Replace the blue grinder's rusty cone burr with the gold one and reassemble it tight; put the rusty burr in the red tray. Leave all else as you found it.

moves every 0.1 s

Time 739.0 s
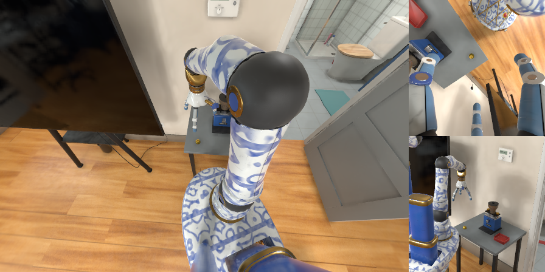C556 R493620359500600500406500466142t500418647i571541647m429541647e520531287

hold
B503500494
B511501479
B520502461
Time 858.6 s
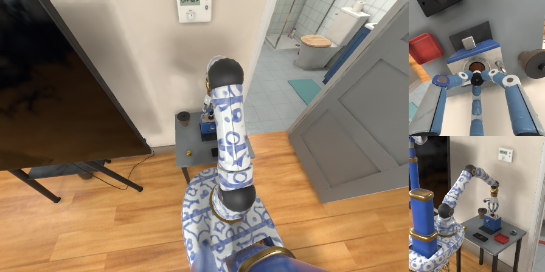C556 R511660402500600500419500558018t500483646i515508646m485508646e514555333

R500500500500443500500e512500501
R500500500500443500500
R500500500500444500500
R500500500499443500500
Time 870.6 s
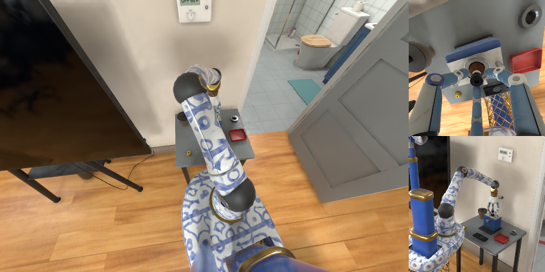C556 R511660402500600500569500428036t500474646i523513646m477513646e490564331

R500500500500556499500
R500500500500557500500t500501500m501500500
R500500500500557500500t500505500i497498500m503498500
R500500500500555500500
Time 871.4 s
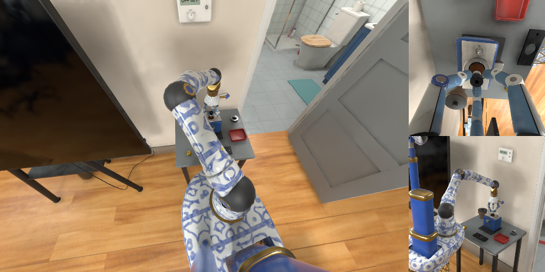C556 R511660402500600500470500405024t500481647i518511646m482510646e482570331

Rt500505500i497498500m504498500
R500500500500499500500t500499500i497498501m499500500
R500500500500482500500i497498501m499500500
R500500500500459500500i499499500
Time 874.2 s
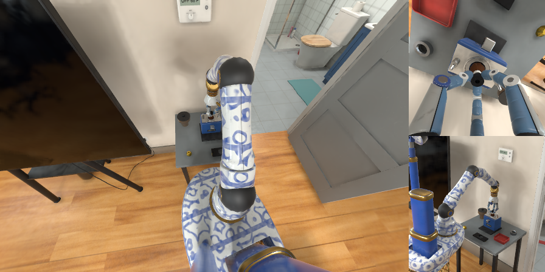C556 R511660402500600500401500483018t500484646i516509646m485509646e521555333

R500499499500443500500
R500499499500443500500
R500499499500443500500e512502501
R500499499500443500500
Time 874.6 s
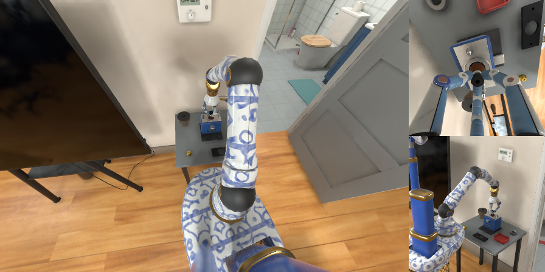C556 R511660403500600500446500416018t500484646i516509646m485509646e527555334

R500499499500443500500
R501500499499445500500i488493494
R501498499499462500500
R501495499500484500500
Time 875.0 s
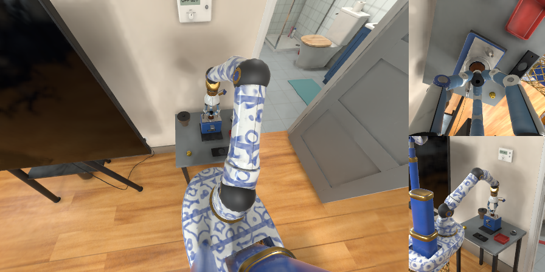C556 R511659402500600500508500400018t500484646i516509646m486510646e532557335

hold
R501498499t501511495i487493493
hold
hold
hold
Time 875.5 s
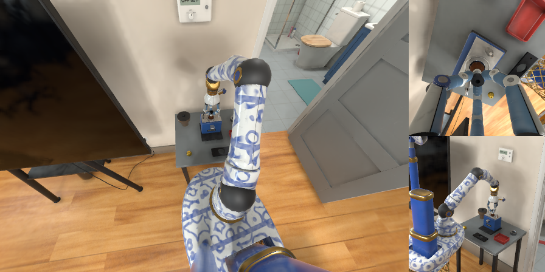C556 R511658402500600500509500400018t500484646i516509646m486510646e533556334

hold
hold
R500491499
R498483497500503500500
R485482489500507500500t501509496i489495495m510494495
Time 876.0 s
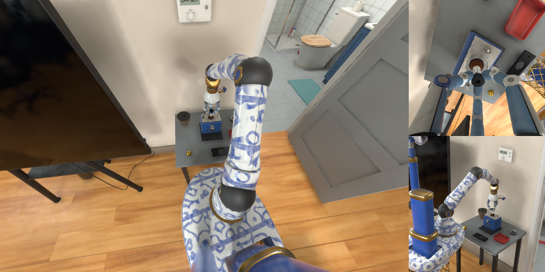C556 R510654402500600500507500400018t500484646i516509646m486510646e532554333

R470486481499511500500t501507497i491496496m508495496
R459493474499513500500t501508497i489495496
R455499470500513500500t501509496i487493494m511494494
R454506469500512500500t501510495i486492493m512494493
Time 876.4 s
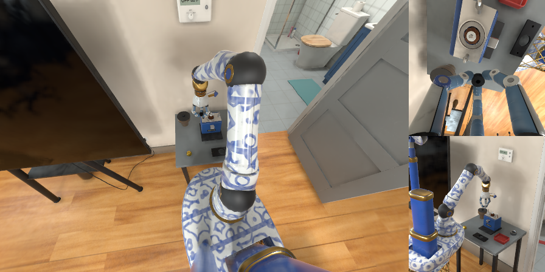C556 R493652390500600500489500401019t500484646i516510647m486510646e525549327

R455512470500512501500t501510495i485492492m513493493
R460525474499513501500t501510495
R467536478499513500500t501510495i486493493
R473545483500512500500t501510495i487493493
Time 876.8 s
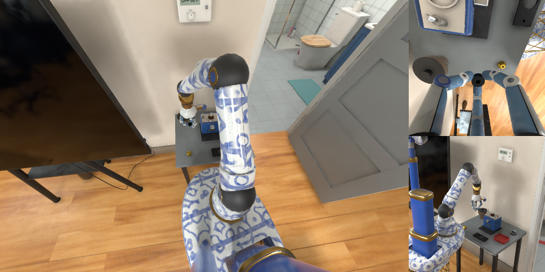C556 R477664380500600499470499404018t500485646i516510646m486510646e515550327

R477548485500512501500t501510495
R480550486500512501500t501510495
R482551488500512500500t501510495e471524514
R486549491501512500500t501509496
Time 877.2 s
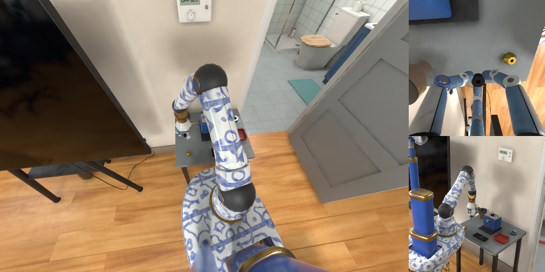C556 R468686374500600499454499411018t500485646i516510646m486510646e505559334

R491544494501510500500t501509496
R496534497501507500500t501509496
R499523499500504500500t501510496i486493493m512494494
R500515499500502501500t501510496
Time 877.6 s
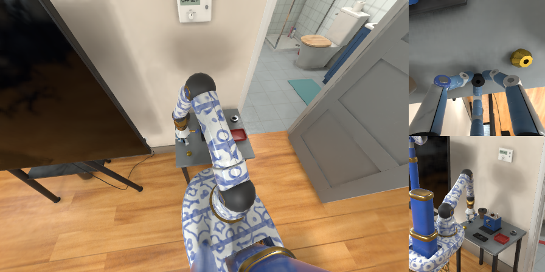C556 R467699373500600499446499416018t500485646i516510646m486510646e497568338

R501510500t501508496i488494494m511495495
R501505500t501506497i491495496m509496496
R500501501501500500500t501506497
R500500500t501506497i489494495
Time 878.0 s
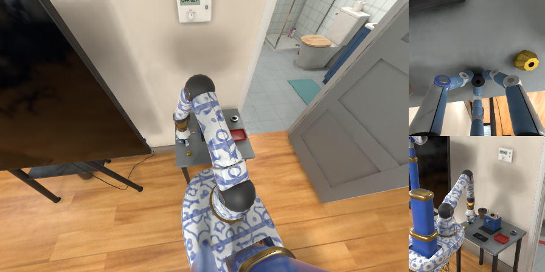C556 R467701373499600500446499416019t500484646i516510646m485510646e497570339

Rt501506497
Rt501505498i491495496m507497497
Rt500502499i497498499m502499499
Rt500499500i501500500m499500500
Rt500499500i501501500m499501500
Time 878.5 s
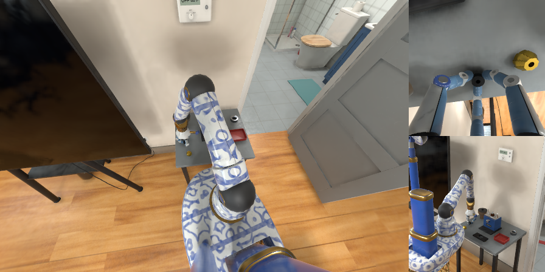C556 R467701373499600500446500416021t500483646i517511647m484511646e497570339

Rt500498500i502501500m499501500
Rt500498500i502501500m498501500
Rt500494500i505503500m495502500
Rt500490500i507504500m492504500
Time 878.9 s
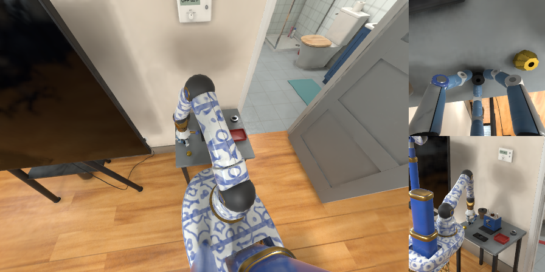C556 R467701373499600500446500416027t500480647i519512647m482512646e497570339

Ri506503500m493503500
hold
Rt500498500
Ri501500500
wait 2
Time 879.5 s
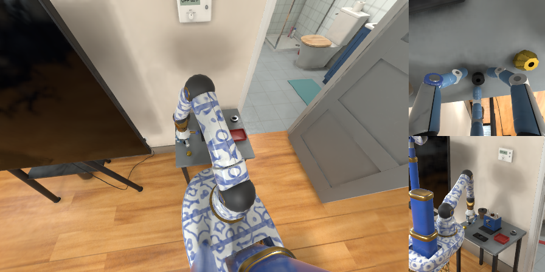C556 R467701373499600500446500416042t500471647i525515647m475515647e497570339

R500495500
R500491500
R500488500
R500486500
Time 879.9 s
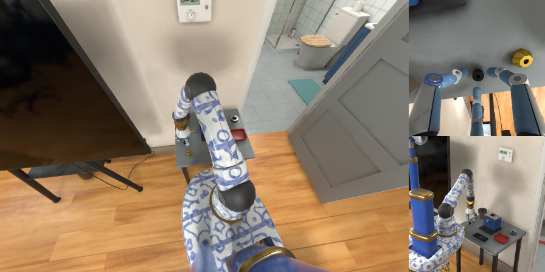C556 R467697373499600500446500416042t500471647i525515647m475515647e498568338

R501483500
R501480500
R500482500
R499486500
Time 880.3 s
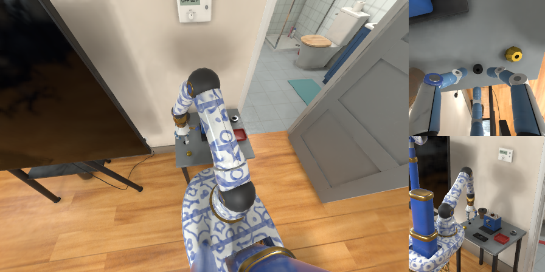C556 R467690373499600500446500416042t500471647i525515647m475515647e500563335

hold
R500498500
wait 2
Rt500497501i502501501m497501501
Rt500484504i513507503m486507504
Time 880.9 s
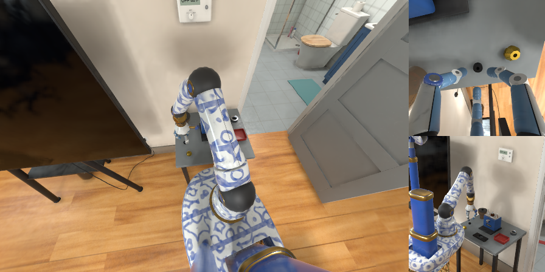C556 R467689373499600500446500416045t500470647i526516647m474515647e500562335

Rt500468504i529517503m470517504
Rt500459501i539522500m461523500
Rt500464497i534519497m466520496
Rt500478495m480512495
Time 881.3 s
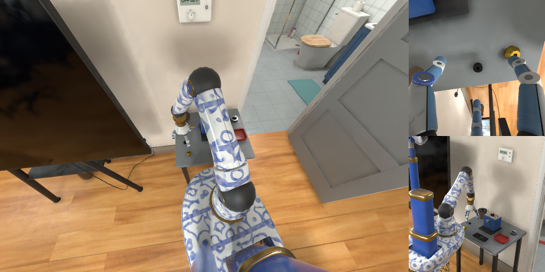C556 R467689373499600500446500416135t500425649i566538649m434538649e500562335

Rt500489497i509505497
hold
hold
hold
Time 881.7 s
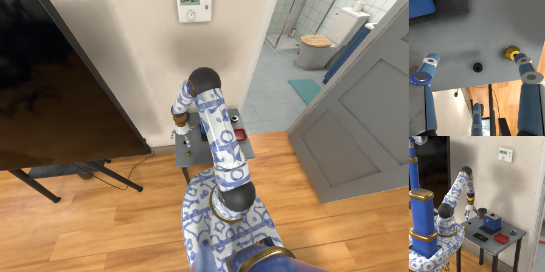C556 R467689373499600500446500416142t500418647i571541647m429541647e500562335

R501492501500501500500t500511500i495497500m505497500
R503484502500502500500t500512500i490495500m510494500
R506476504500503500500t500511500i491495500m510494500
R509472506500504500500t500507499i491495499m509494499
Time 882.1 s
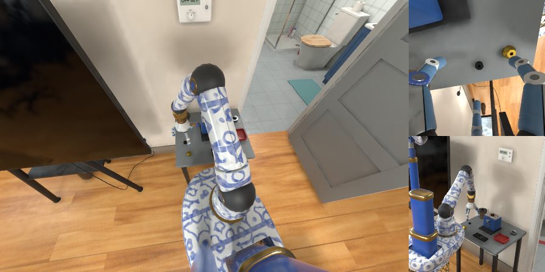C556 R469681374499600500443500418124t500431647i561536647m439535647e503559332

R511471507500504500500t500506499i491495499m510494499
R513472508499504500500i491495500m510494500
R514472509499504499500t500505500i490494500m511494500
R514472510500504499500t500507500i490494500m511494500
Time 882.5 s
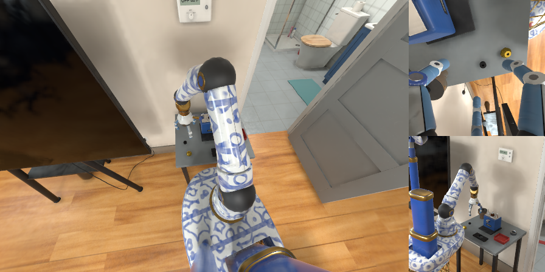C556 R473671377500600500438499421105t500436646i552530647m450529646e508553328

R514472510500504500500t500508500i490494500m511494500
R515473510500504500500t500508500i490494500m511494498
R516474511500504500500t500508500i490494496m511494493
R517475512500504500500t500508500i490494492m510494490
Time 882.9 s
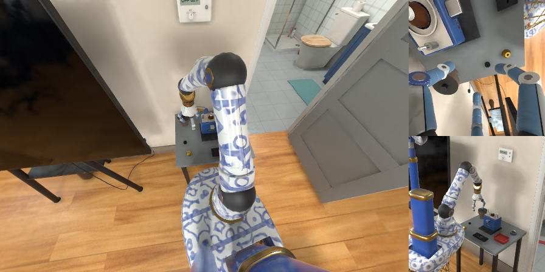C556 R481658382499600500433500426074t500447646i538522645m466520642e513548325

R521480514499504500500t500509500i490494488m511494488
R523485515499504499500t500510496i489494489m510494492
R525491517500504499500t500512492i490494493m509494496
R526495518500504500500t500512489i491495497m502498499
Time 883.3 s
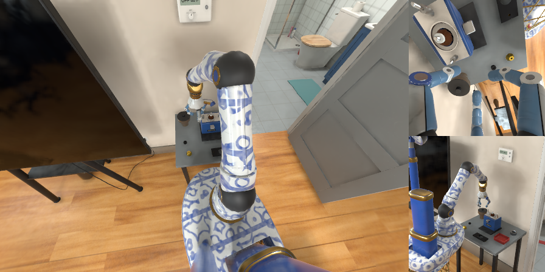C556 R489652388500600500430500429050t500459643i526515633m476514633e517547324

R527499518500504500500t500513490i497498499m504498500e506504507
R528500518500504500500t500510494i497498500
R527500517500504499500t500507497
R527501518500505499500t500505499
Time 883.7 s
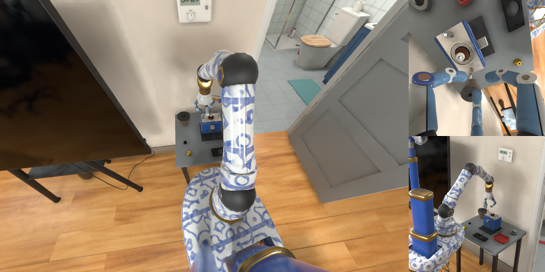C556 R502652397500600499425499434034t500473633i521512633m480512633e521550328

R526504518501505500500t500494502i498499499m502499499
R524508516501505500500t500496501i495497498m505497498
R516511510500504500500t500503499i499500500m499500500
R508513505i501501501m499501501
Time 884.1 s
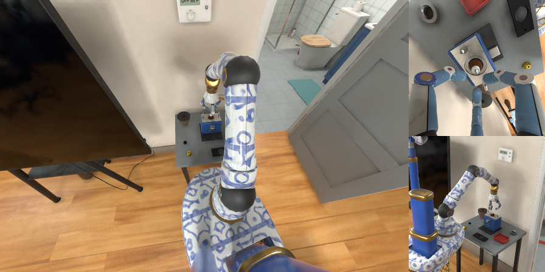C556 R510655402500600499421499439031t500471634i518510632m482510632e524554332

R503509502501501500500
hold
Rt500501500m499500500
hold
hold
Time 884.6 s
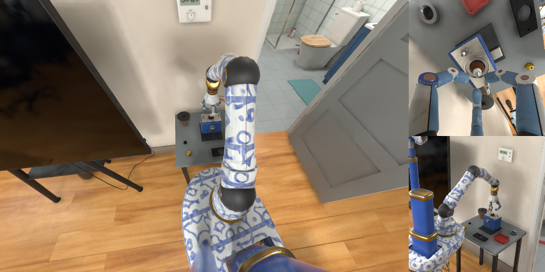C556 R511658403500600500421500439031t500476633i520512633m480512633e524554333

hold
hold
R500506500
R500513499
R500517499
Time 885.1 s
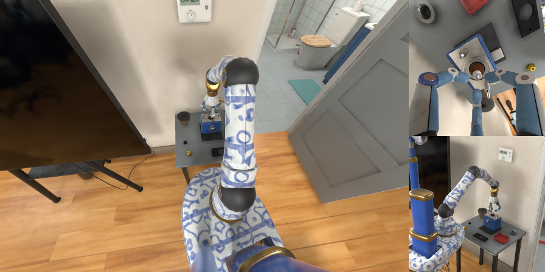C556 R511661402500600500421500439031t500476633i520512633m480512633e524555334

R500516500
R500513500
R500509500
R500505499
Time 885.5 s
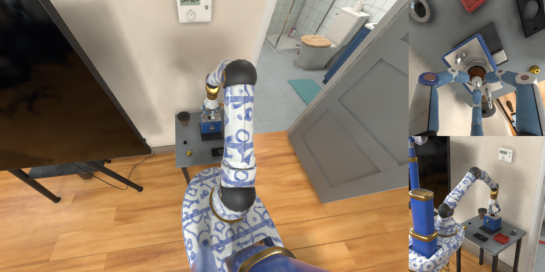C556 R511666402500600500421500439031t500476633i520512633m480512633e524558336

hold
hold
Rt500503500i497498500m503499500
Rt500505500i496497500m505497500
Ri495497500
